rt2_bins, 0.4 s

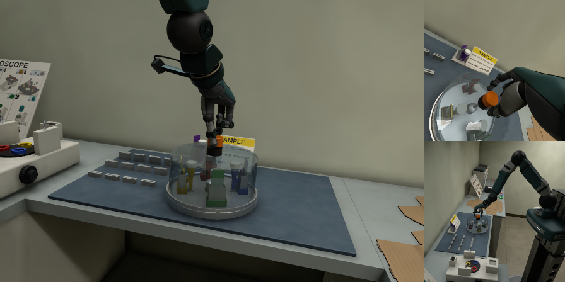R 444 -355 150, 0 0 -100, 71 -70 0, 18, tips 1 24 125, 29 69 126, 6 44 70. Base. Camera -186 -270 313, 96 -12 -26, -10 -99 7

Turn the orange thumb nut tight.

0 128 128 128 128 128 128 255 135 137 128 122 119 127 128 128 128 128 128 128
